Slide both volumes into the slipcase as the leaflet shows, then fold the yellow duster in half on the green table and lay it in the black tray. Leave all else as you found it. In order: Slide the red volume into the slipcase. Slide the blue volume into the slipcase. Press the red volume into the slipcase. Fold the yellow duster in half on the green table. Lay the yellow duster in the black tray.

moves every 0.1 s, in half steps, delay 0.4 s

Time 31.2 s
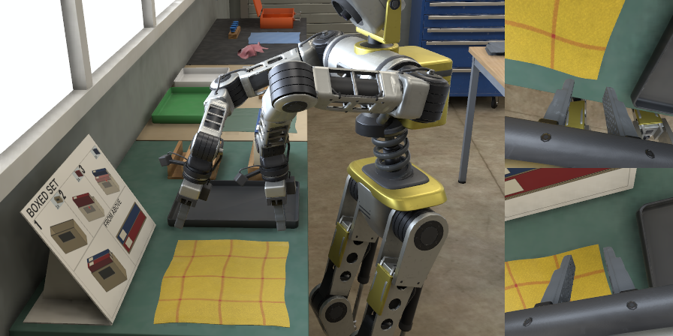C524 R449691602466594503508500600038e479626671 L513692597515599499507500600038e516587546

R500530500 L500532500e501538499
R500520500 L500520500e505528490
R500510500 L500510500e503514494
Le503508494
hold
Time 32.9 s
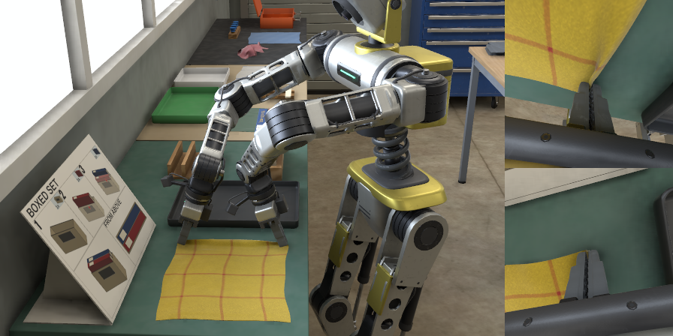C524 R449704601466594502507501600002e482632668 L513704597534594496508501600003e514607546

R506420554 L502422555506500500500
R504418564503500500500e490476536 L503420565508500500500e495456521
R504424572e495464572 L504422572510500499500e492462527
R505428577501500499500 L502426574511498498500e496470522
R505426577 L505428574513500499500
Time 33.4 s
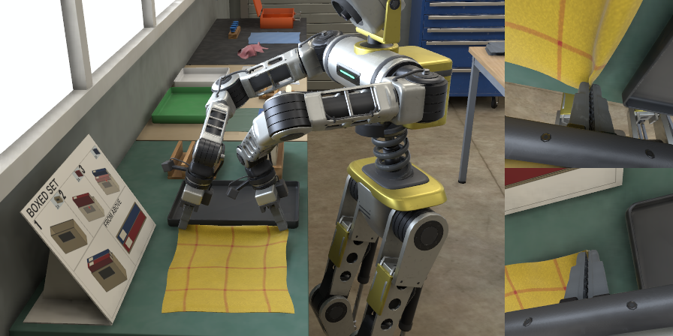C524 R449694609466594502507500600002e480629675 L514694605534594499508499600003e514602548

R504426575 L505428574513500499500
R504432564 L504434564510500499500
R505458506499500499500 L504458507497500500500
R505486441494500500500 L504488442482500501500
R504506401490500501500 L503510402473500500500e511472471
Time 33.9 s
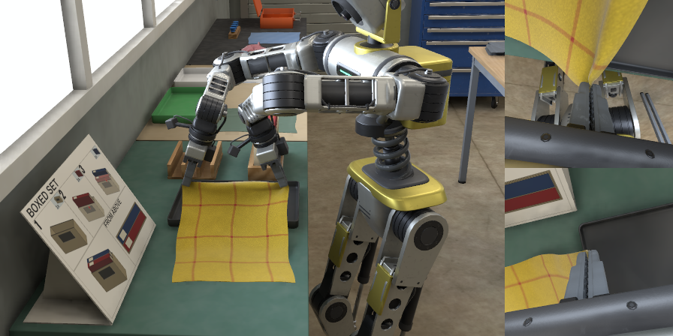C524 R451673628466594504507499600002e480618696 L515673624534594508507489599002e513593555

R502520395486500502500 L503522394470500500500e511478471
R500536400480500502500 L502536398472500502500e510486475
R499550404476500500500 L499550404472500502500
R497564414474500502500 L497562414472500502500
R496572430474500502500 L497568429474500502500
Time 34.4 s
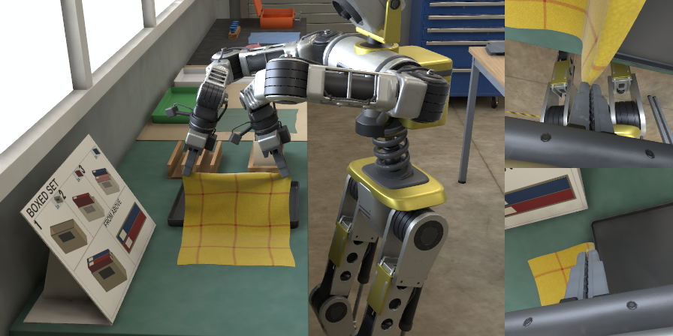C524 R452667619466594499507504600002e478615694 L516667615534594497507501600002e514586554

R498562453480500502500 L498560453480500502500
R500544473486500502500 L497544473487500501500
R499524487 L499524487
hold
R500502500497500500500 L500500500499500501500
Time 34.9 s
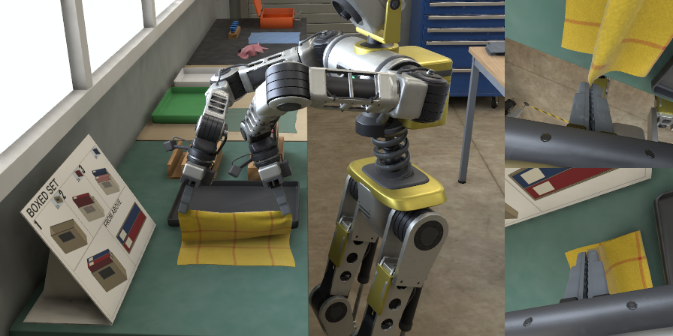C524 R451682597465591480508524597002e479625680 L515682592532591474507525597002e514588551

hold
hold
hold
hold
R500502497 L501502499
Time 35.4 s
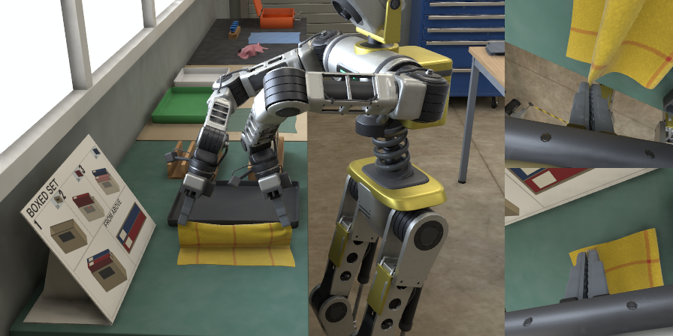C524 R451687594464590475507530595002e480629679 L515687590532590470507529595002e513591552

R502516485497500500500 L501518486497500500500
R504534469494500500500 L503534470494500500500
R502548458493500501500 L502546458492500500500e501536486
R502552452491500502500 L502552455492500500500e504558472
R505544458491500502500e511518476 L502546460492500500500e508558471
R504532469493498501500e512520475 L503534470493502501500e507544478
R502518485 L502518485e506526486
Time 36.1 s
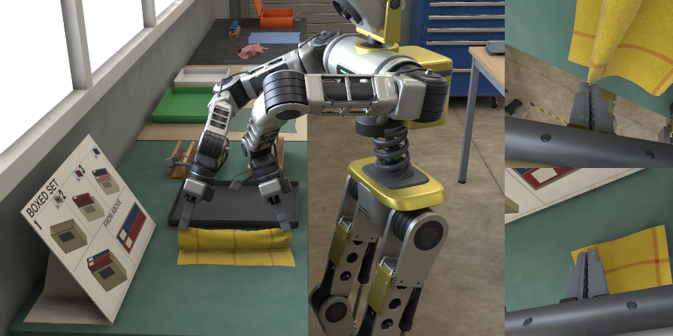C524 R451690591464589473507531595002e481631676 L515690586532589468507531595002e513593552

L500506494e502506496
R500500500
hold
hold
hold
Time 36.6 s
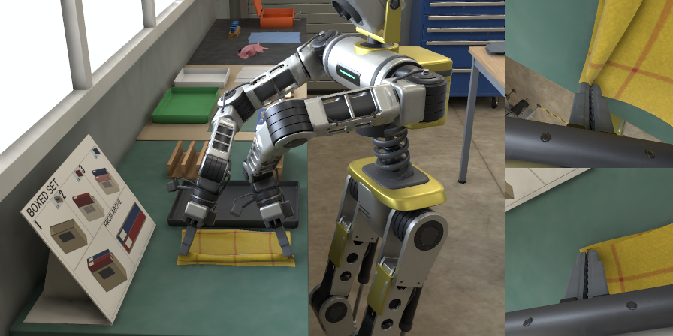C524 R452701581464587468506537593002e484637668 L516701577531587462507537592002e515606546

R500500500500500500536 L500500500499500499535
hold
hold
hold
R499500490 L500500492
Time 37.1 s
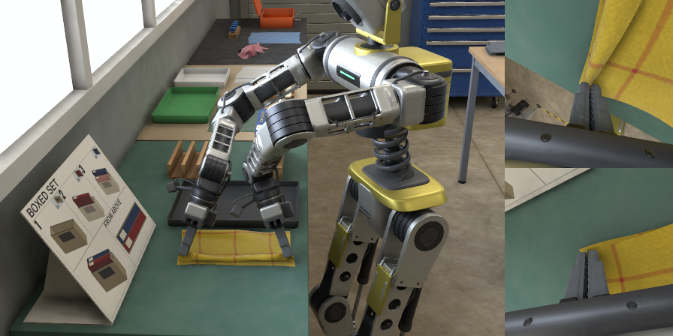C524 R452701581464587467506537593002e484637669 L516701577531587462507537592002e515605546

R498498474500502500500 L498498474500498500500e514506465
R498498453 L496496455e524510446
R497498435 L497498435e531510436
R495478447503500500500 L497480446504500502500e531492439
R496442484508500500500 L496444484510500502500e525468453
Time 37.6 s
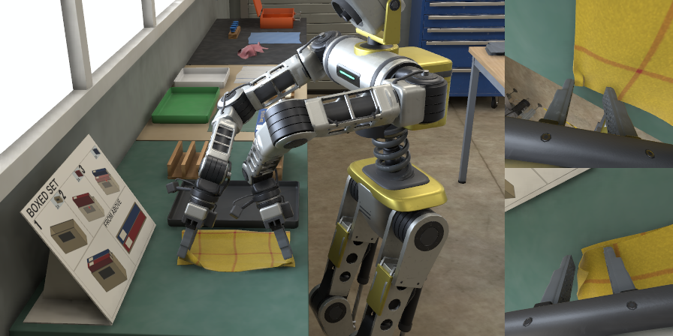C524 R452701580464587467506537593038e484637668 L515701576532587462508538592037e515606546

R498436534514500501500 L494436532515502508500
R498460578520500498500 L494462576521504516500
R494484603526500498500 L493486602525504521500
R494494612526500498500 L491496611526504522500
R496498612526500498500 L492498610527504524500
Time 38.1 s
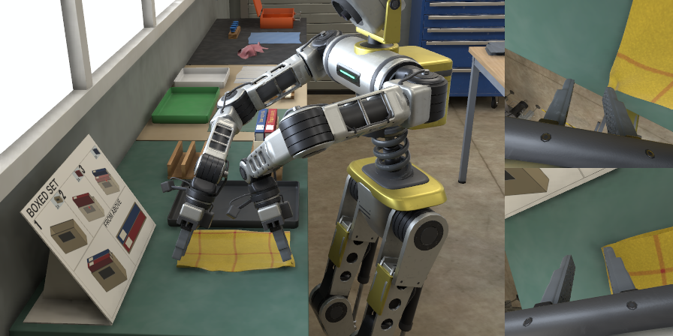C524 R451692570463589472507533594038e485633655 L514692566530589467506533594037e522604531

R496498612526500498500 L492498607527504524500
R496498596523502498500 L492498592522504521500
R498500572517502498500 L494498568516502515500
R499500544511500498500 L497498541511500509500
L499500517
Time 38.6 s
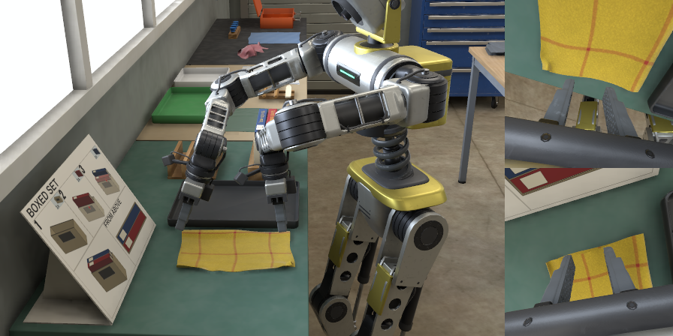C524 R450688598465593492507511599038e479627671 L513689594510599489506510599037e519603535

hold
hold
hold
hold
R499508501 L501508499500500492500
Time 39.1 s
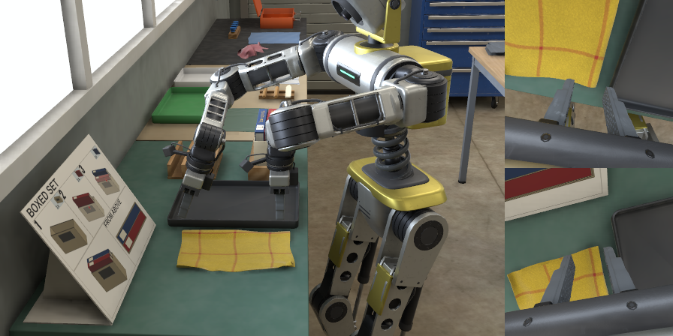C524 R450688611466594502508500600038e479624681 L512689608500600500507500600037e516606541

R500516503500498500500 L506516497501500483500
R501526501 L509522498500500476500
R499532501500498500500 L511528498499498469500
R500538500500496500500 L513534499499498466500
R500540500 L511536501499498469500
R499542501 L508540500499498482500
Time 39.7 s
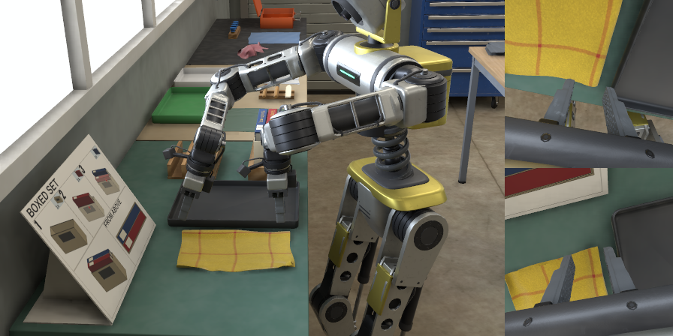C524 R450690612466594502507500600038e479625680 L513691607509600500507500600037e517607541

R500542500 L504540499500500492500
R500530500 L501532499
R500520500 L500520500
hold
L500508500500500500500
